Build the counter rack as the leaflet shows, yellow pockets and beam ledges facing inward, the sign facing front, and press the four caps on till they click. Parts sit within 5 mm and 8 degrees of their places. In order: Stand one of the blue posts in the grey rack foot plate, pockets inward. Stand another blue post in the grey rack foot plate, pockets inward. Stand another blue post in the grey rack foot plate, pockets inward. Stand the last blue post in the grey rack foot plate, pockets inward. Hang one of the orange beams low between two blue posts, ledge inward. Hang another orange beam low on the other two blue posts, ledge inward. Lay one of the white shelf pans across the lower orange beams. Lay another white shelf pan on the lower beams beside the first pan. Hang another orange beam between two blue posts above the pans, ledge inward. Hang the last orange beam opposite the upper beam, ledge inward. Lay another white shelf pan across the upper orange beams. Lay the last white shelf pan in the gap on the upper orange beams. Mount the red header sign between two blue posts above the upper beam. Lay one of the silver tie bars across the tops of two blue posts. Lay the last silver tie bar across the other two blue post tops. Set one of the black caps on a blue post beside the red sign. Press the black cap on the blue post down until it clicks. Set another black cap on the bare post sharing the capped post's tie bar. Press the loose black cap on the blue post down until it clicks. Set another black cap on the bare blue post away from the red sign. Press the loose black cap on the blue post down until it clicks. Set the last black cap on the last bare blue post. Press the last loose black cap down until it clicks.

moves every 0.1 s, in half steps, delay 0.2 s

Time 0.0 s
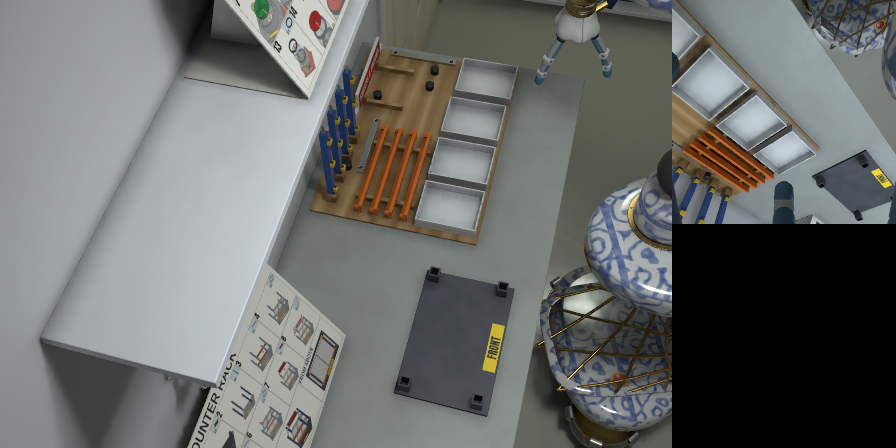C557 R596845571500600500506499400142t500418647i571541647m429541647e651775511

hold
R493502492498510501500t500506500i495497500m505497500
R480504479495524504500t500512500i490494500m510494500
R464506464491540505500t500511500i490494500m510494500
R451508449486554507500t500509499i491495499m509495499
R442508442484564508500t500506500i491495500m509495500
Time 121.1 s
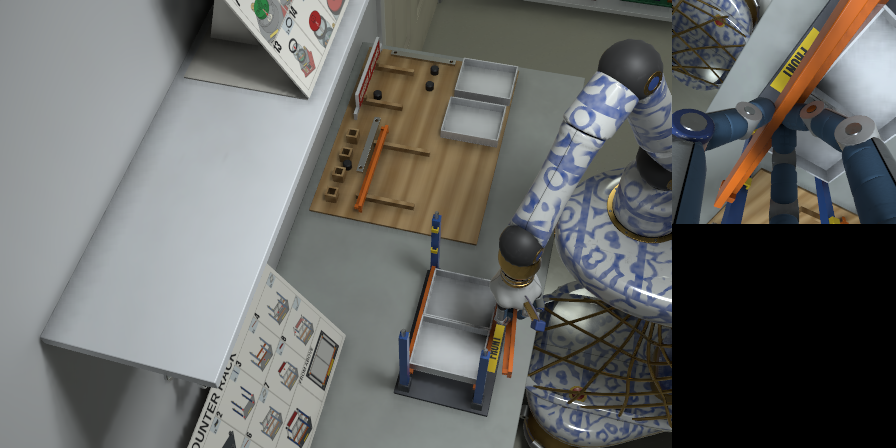C557 R552874439503600500402503520003t500484646i505503646m494503646e592755482

R486498509
R493498511e495502510
R493500509500504500500
R490500508500508500500
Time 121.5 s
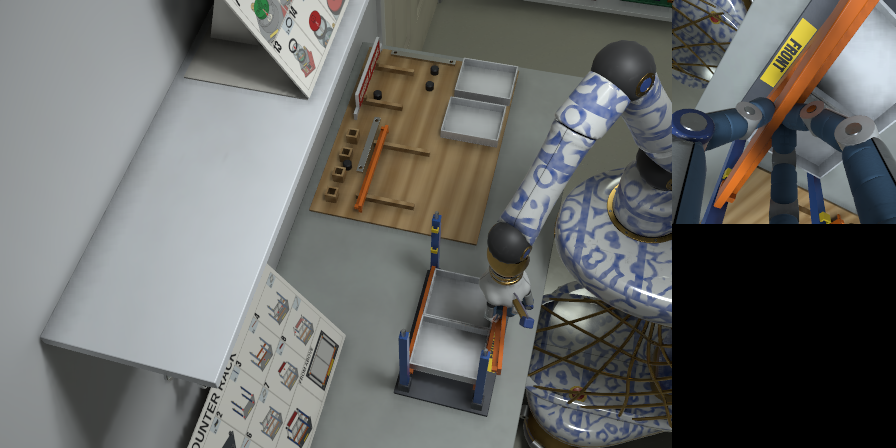C557 R548874441503600500402503520003t500484646i505503646m494503646e590756482

R489498504500510500500
R490498501500510500500
R492500501500508500500
R491502499500508500500
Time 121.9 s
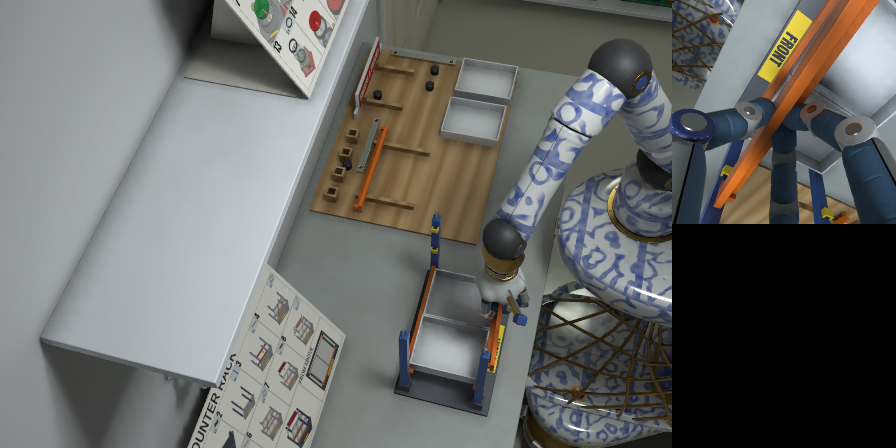C557 R546874442503600500403503524003t500484646i505503646m494503646e589757484

hold
hold
hold
R500500500
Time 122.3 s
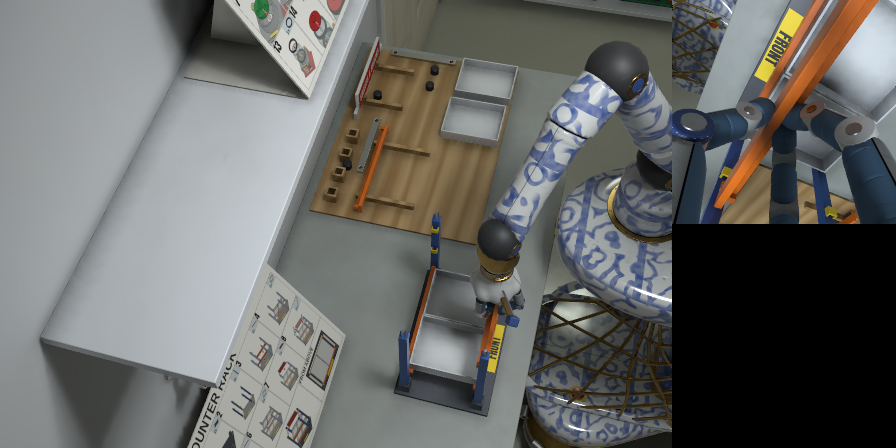C557 R544874442504600500405504530003t500484646i505503646m494503646e588757483

R500506500
R502510499
R502510499
R500510500
R500510500
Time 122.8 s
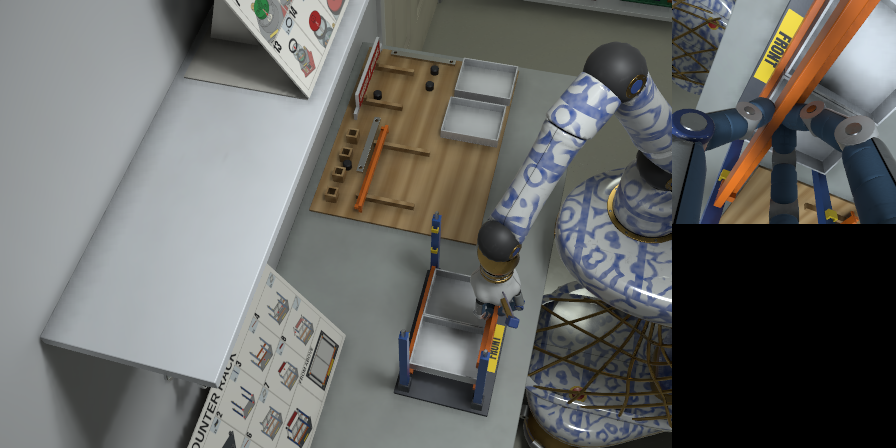C557 R544876442503600500405503530003t500484646i505503646m494503646e587758483

R500510500
R500510500
R500508500
hold
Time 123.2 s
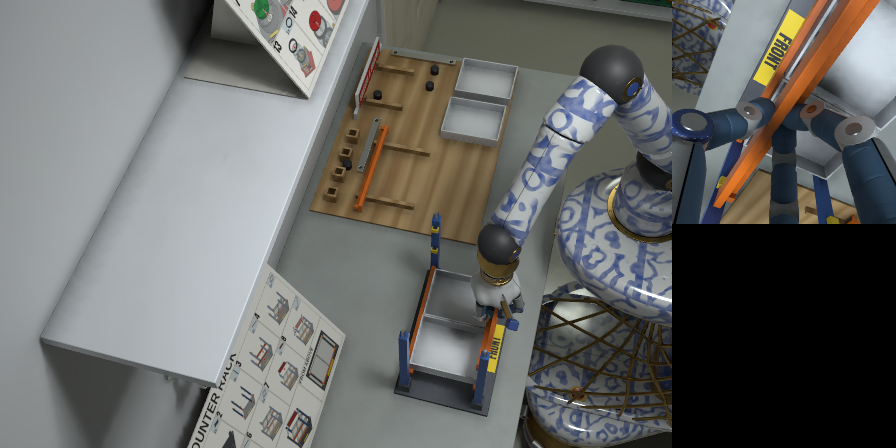C557 R545878442504600500405503530003t500484646i505503646m494503646e586759482

R500500500
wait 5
Rt500509496i489494493m511493493
Rt500502499i497498499m503498499
Rt500499500i501500500m499500500
Rt500499500i501501500m499501500
Rt500499500i502501500m498501500
Rt500498500i502501500m498501500
